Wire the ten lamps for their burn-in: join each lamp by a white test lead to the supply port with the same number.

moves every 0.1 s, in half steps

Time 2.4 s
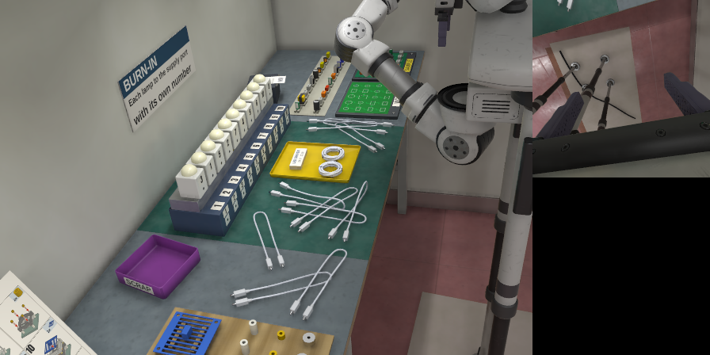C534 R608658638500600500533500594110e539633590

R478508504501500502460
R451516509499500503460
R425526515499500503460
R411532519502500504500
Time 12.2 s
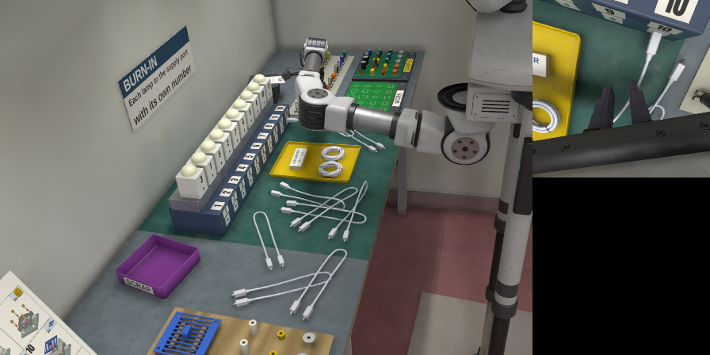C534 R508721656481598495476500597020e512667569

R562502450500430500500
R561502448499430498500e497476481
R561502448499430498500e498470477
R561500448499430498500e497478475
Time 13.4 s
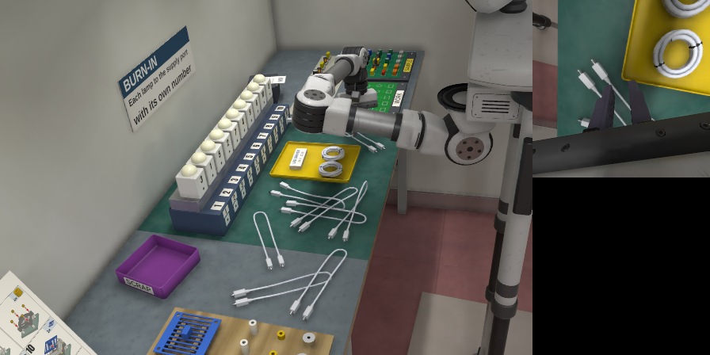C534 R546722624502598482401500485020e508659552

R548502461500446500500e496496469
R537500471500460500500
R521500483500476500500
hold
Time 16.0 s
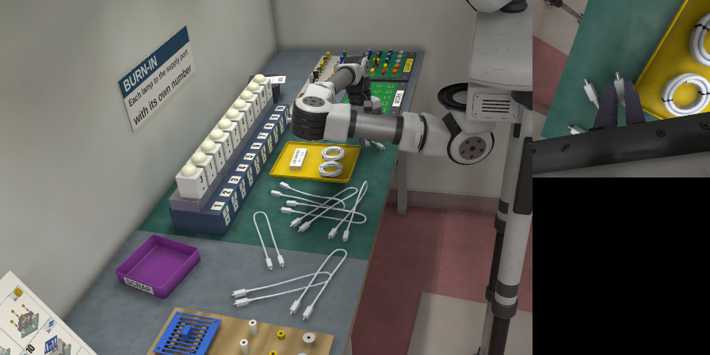C534 R545725617506599484406500466011e507660543

R405490479500562500500
R404498485500566500500
R408498494500566500500
R417498503498566501500
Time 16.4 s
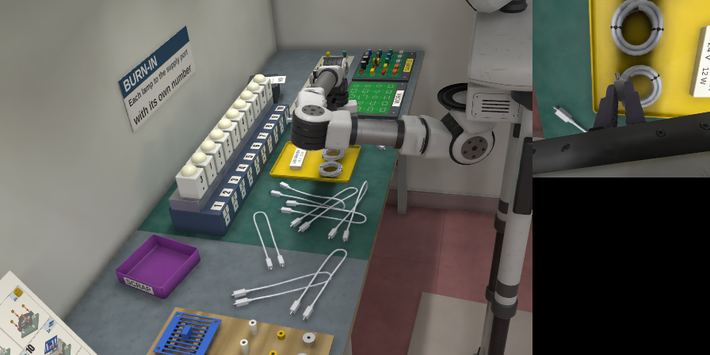C534 R526723614499599483401501510011e507662536

R424498513501566502500
R430498521501566502500
R435500527500566500500
R441500533500568500500
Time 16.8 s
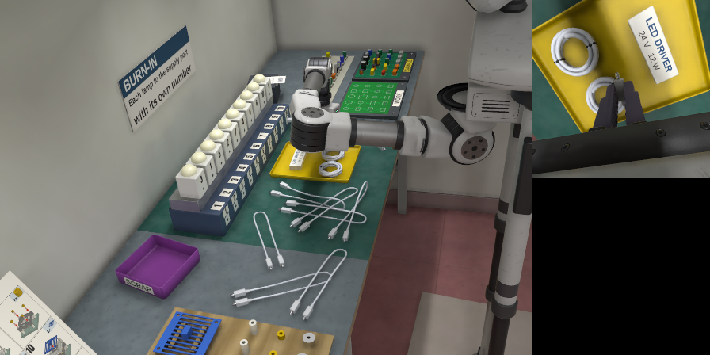C534 R511723618491598485416501554011e506663537

R445500538500568500500
R449500541500566500500
R453500545500566500500
R460500551503566501500
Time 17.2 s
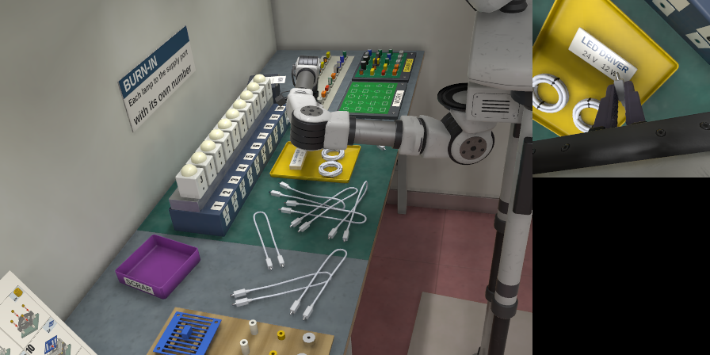C534 R501723626486598490449501586011e506664542

R468500553503566501500
R478502560500566500500
R486504567500566500500
R493504572500566500500
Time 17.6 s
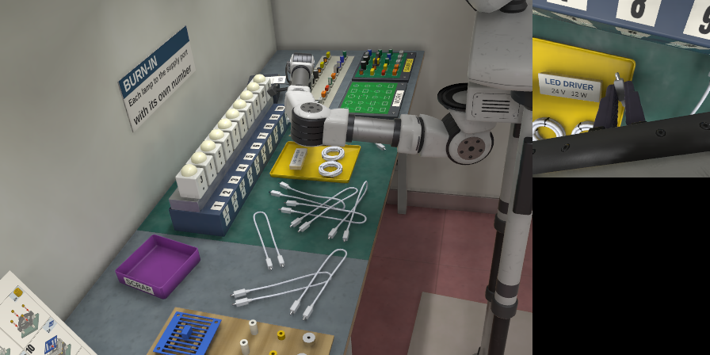C534 R496724639483599498494501600011e507666549

R495504572503564501500
R493514563503548501500
R490526547500530500500
R493522526500514500500
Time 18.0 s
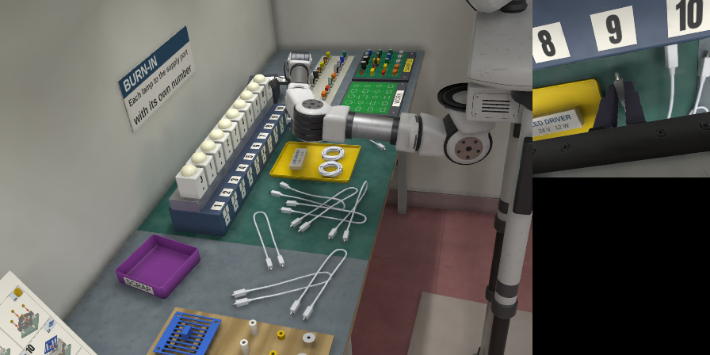C534 R494727651484599505529500596011e508669558

hold
hold
R500498500500500500500
hold
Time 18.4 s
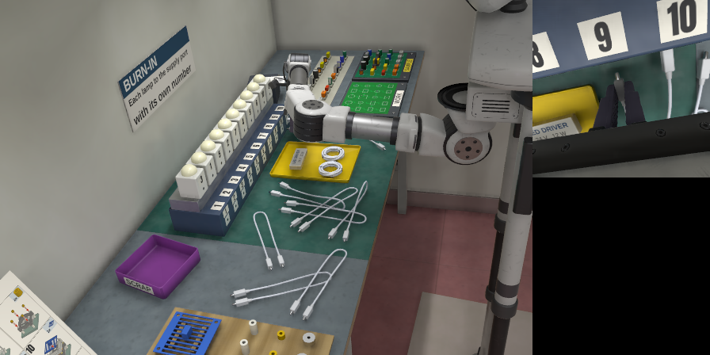C534 R494728652484599505531500595011e508670559

R498500501
R491500504
R484500508
R482500509
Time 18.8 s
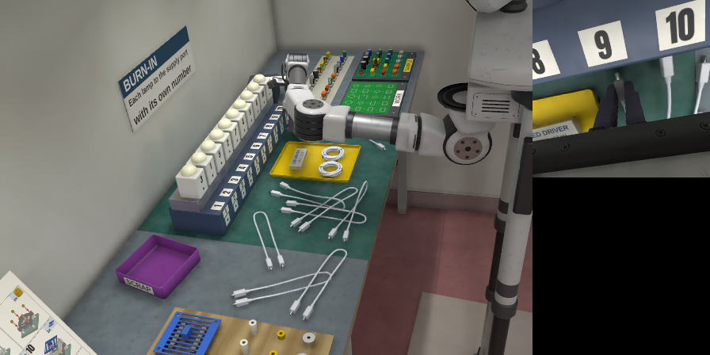C534 R492728653484599505531500595011e509670561

R483498506
R485498505
R485500505
R483500506
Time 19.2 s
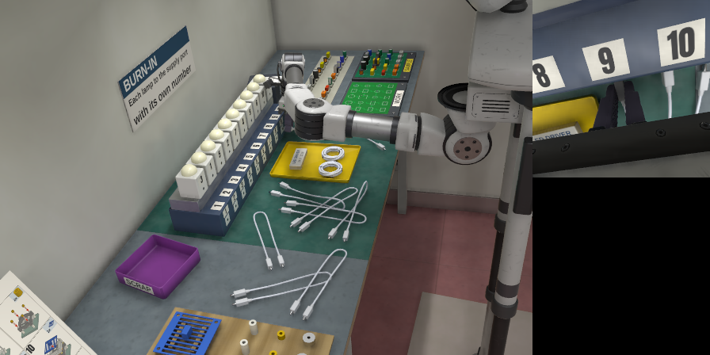C534 R490728654485599504531501595011e509670562

R479498508
R483496506
R487496506
hold
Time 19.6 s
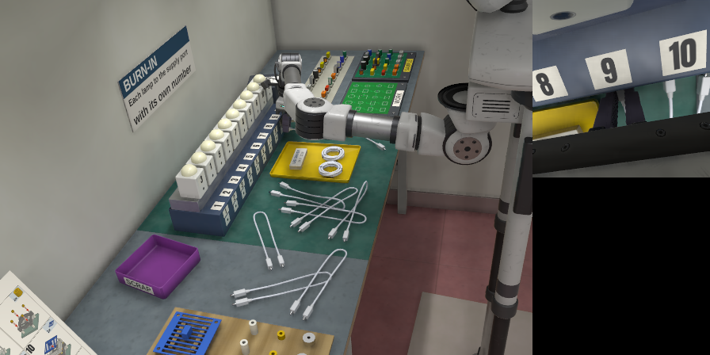C534 R488728654485599504531501595011e509670563

hold
R493496504
R497498504
R501498502
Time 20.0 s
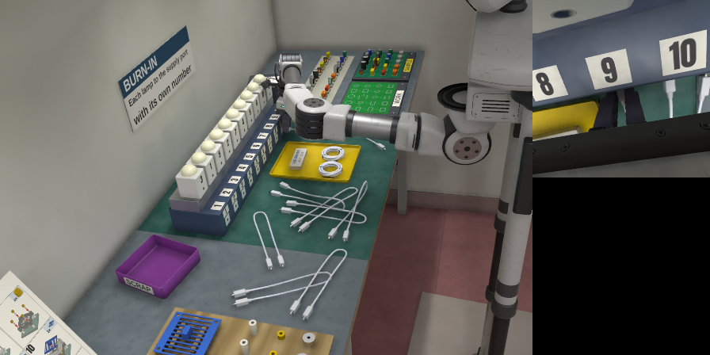C534 R488728654485599504531501595011e509670562

R503496501
hold
hold
R503496501500500500510
R503496501500500500509
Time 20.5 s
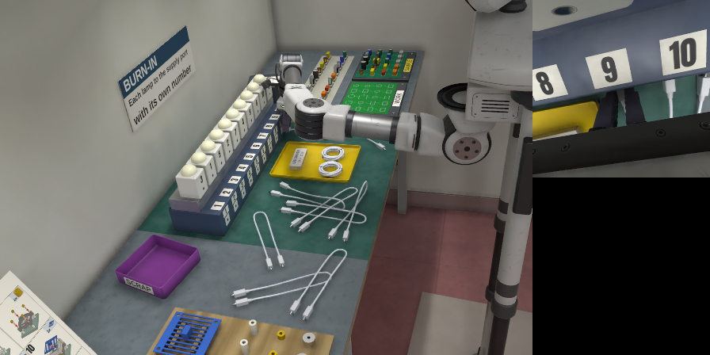C534 R488728654484599504530501595011e509670562

hold
hold
R500496500
R503478501
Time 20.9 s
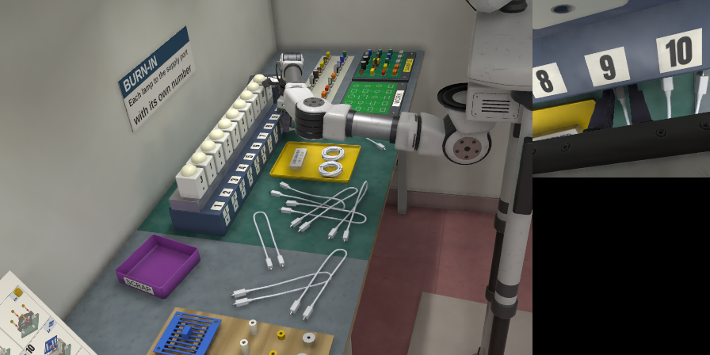C534 R489727655484599505530500595020e509670562

R511460508500502500500
R527466538500506500500
R541486571500510500500
R549502596500514500500
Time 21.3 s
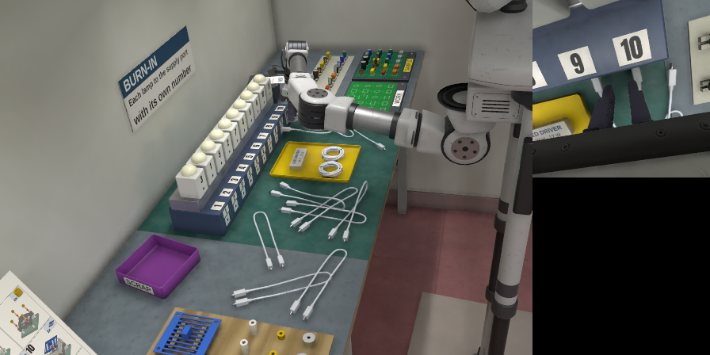C534 R495722664484599506535500594020e512667569

R549506601501514502500
R543506584501512502500
R533502562502510499500
R516500532
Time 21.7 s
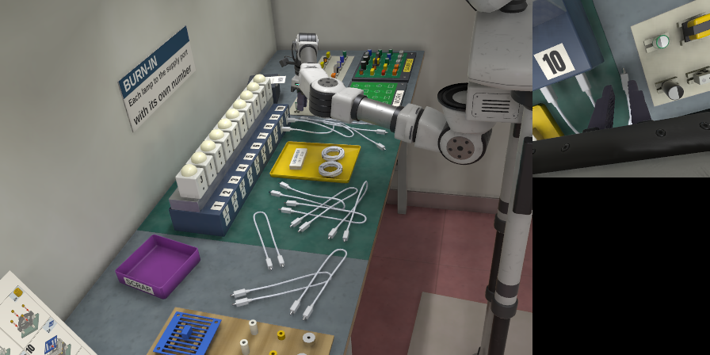C534 R503723680485599507543500590020e520668585

hold
R500502500501500502500
hold
R500500500
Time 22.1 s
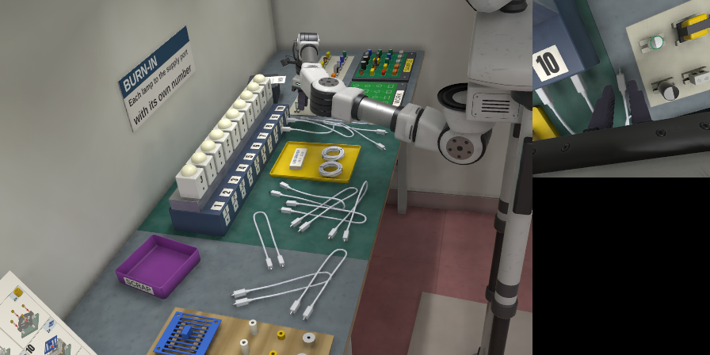C534 R503723680485599507543500590020e520668586

R502500499
R508504494500504500500
R514514488500508500500
R505534493
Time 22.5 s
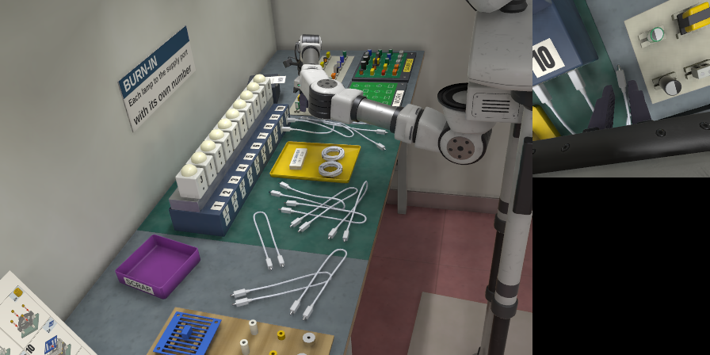C534 R505725679485598508546500589020e519669584

R496552502
R494554505
R495542503
R496522502
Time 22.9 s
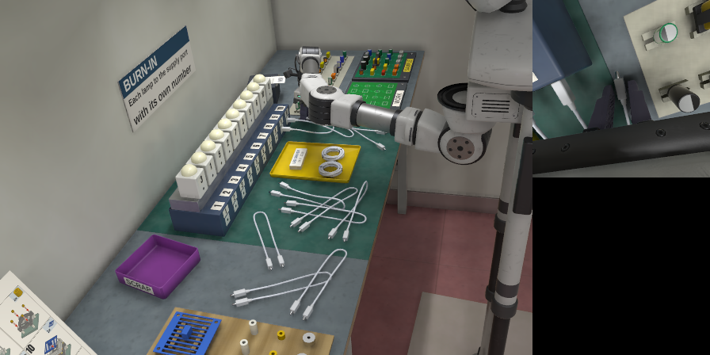C534 R504734680485599508546500589020e519673585

hold
hold
R500500500500500500480
hold
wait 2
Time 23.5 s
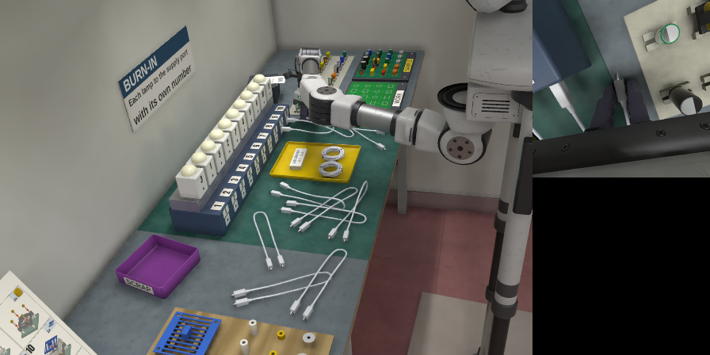C534 R504735680485599508546500589011e519674585

hold
hold
R500496500
R504476498e499496498
R507452496
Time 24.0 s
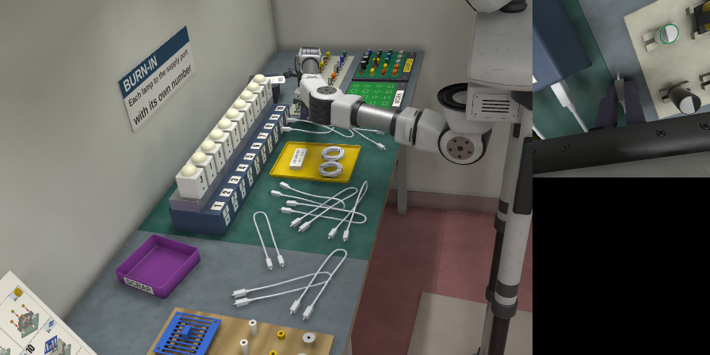C534 R504733680485599508546500589011e519674585

R508436494
R506432495
R498438492500492500500
R487446486499484498500
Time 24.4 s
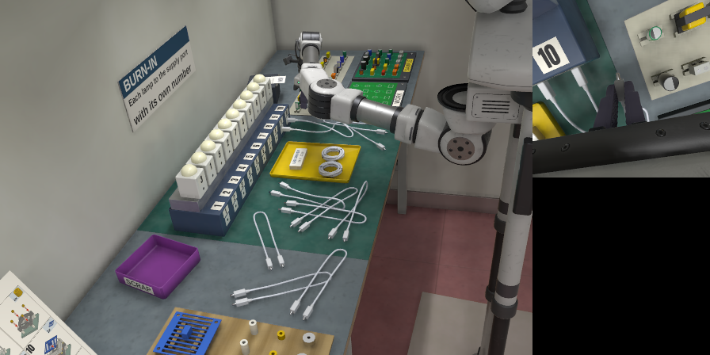C534 R505720678484598508544500590011e519667584

R467454460499482498500
R454456433498486501500
R445456415500490500500
R446456417500492500500
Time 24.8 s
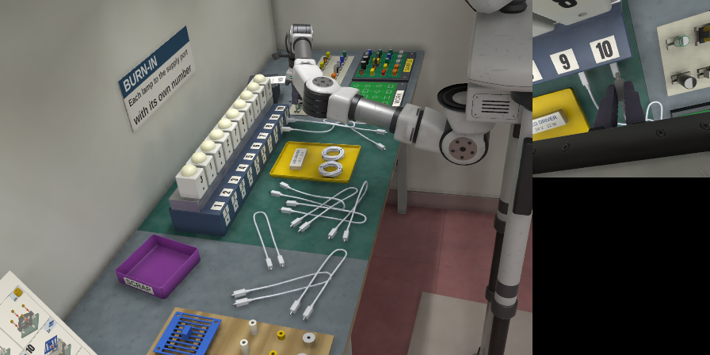C534 R496710667484598506535500594011e515662574

R442462431500492500500
R440470449498494501500
R439482476
R448494499
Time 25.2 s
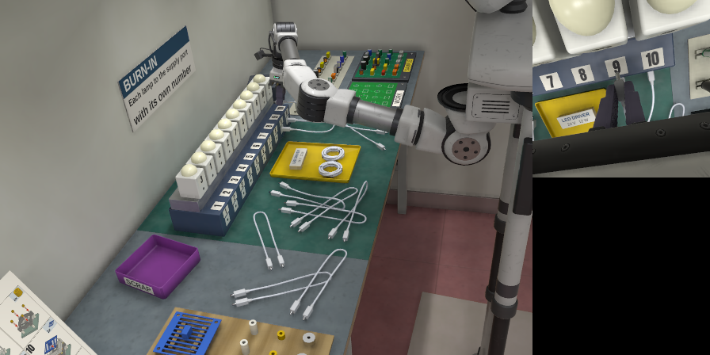C534 R484704656484599505531500595011e512659566

R468500507500500500500
hold
hold
R500500500
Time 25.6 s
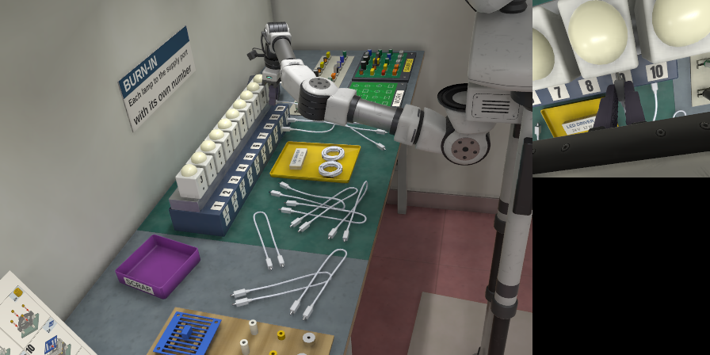C534 R480704657484599505531500595011e513659568

hold
R498502501502500504500
R498504501502500508500
R496502500
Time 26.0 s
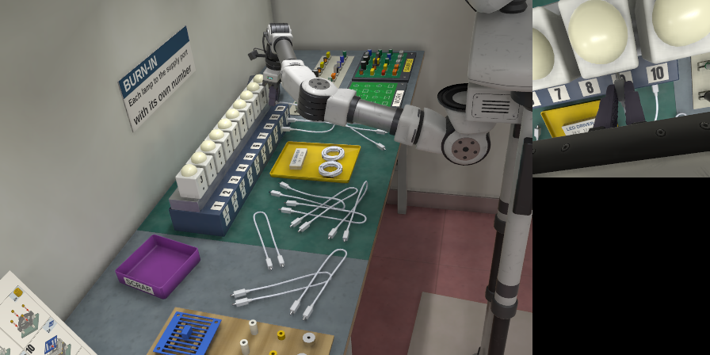C534 R480704657480598506531500595011e512659567

R495500503
R491500504
R491500504
R488500503
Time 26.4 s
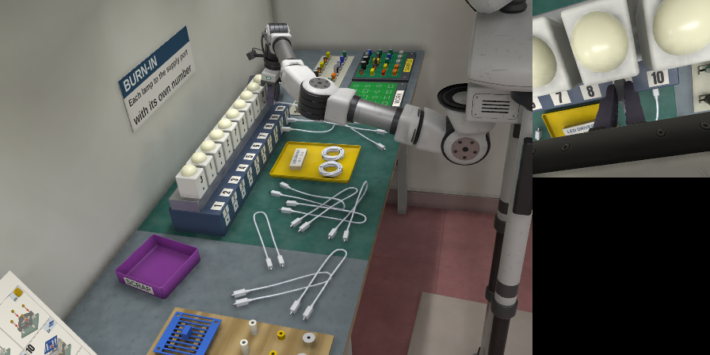C534 R478704658480598506531501595011e513659568

R486500503
R482500504
R479500508
R481500507
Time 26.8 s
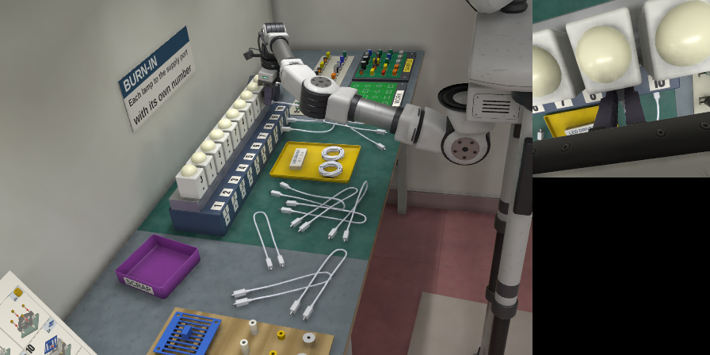C534 R476704658482598505531501595011e514660570

R483500506
hold
hold
R491500504
R496500502
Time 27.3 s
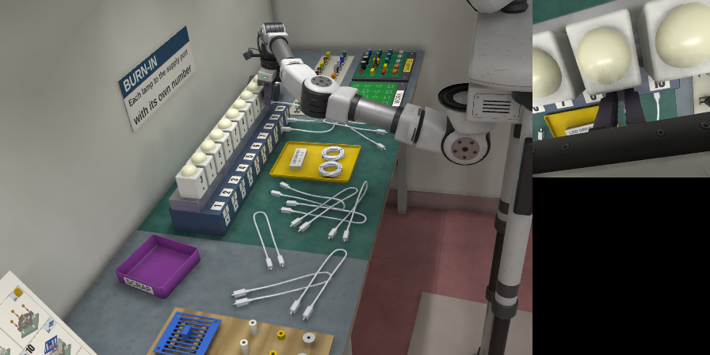C534 R476704658482598505531501595011e514660570

R498500501
R500500500
hold
R500500500
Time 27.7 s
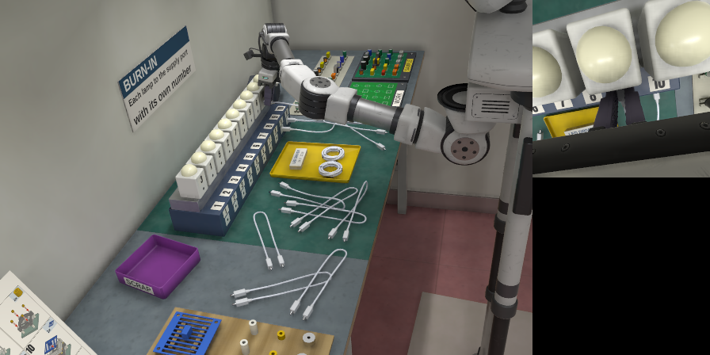C534 R476704658480598506531501595011e513660569

hold
hold
hold
R500500500500500500510
R500500500500500500509
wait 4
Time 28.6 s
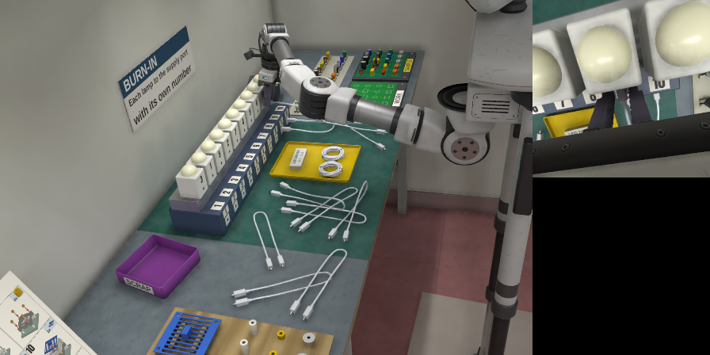C534 R476704658480598506531501595020e513660569

R503496501500498500500
R510476497500494500500
R522458496500486500500
R540464491499468498500
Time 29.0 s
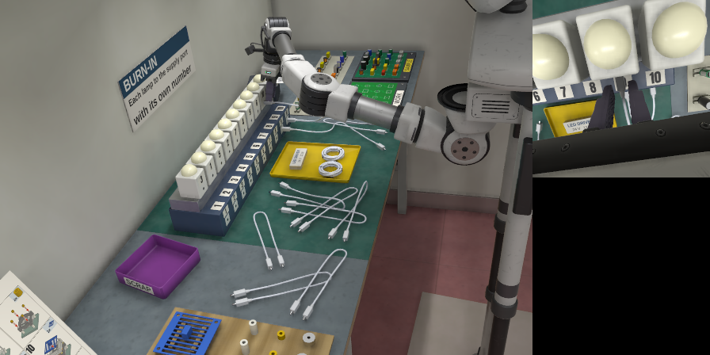C534 R479699658480598505524500597020e514657569

R557486490501450497500
R565502488501438497500
R567504487501432497500
R570504488498432496500
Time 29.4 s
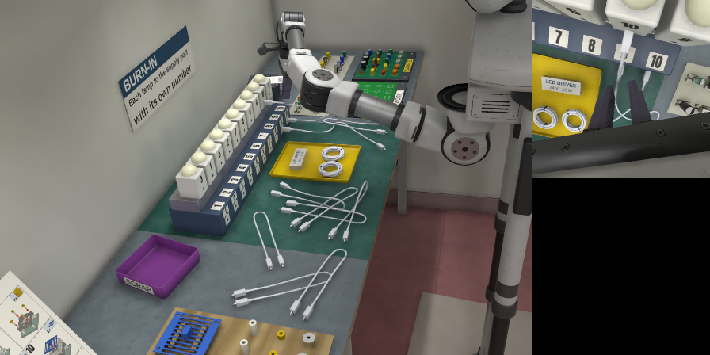C534 R492698655481598496480500598020e514654568

R570508488500432496500e502502508
R568512489501432497500e500506509
R567514487501430497500
R568518489499432498500
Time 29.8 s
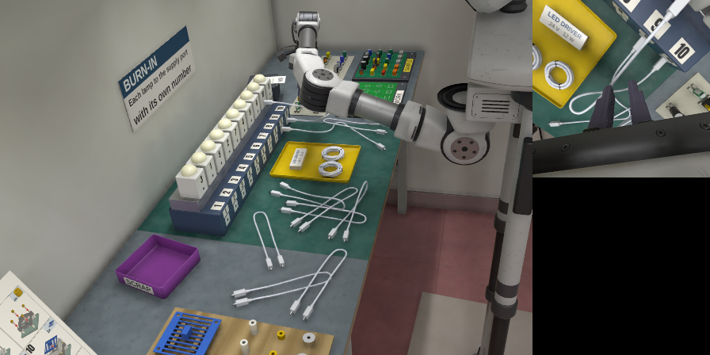C534 R507701653487598489437500577020e515654570

R566520490500432500500
R566524490500432500500
R566524490500430500500
R568524489500432500500
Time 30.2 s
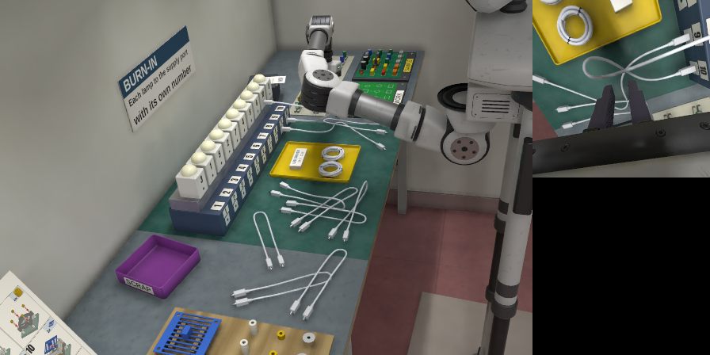C534 R520706650493598483408500539020e515655570

R569524491500432500500
R566524490500432500500
R566526490500432500500
R566526490500432500500
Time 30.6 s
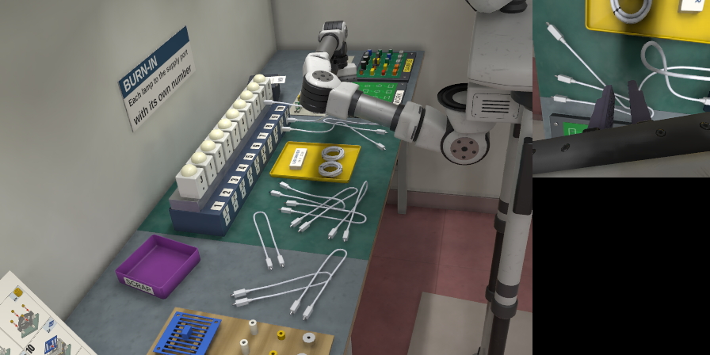C534 R534711648501598482400500492020e515656570

R566526490502430499500
R566524490502430499500
R566524490499432498500
R567524492499432498500
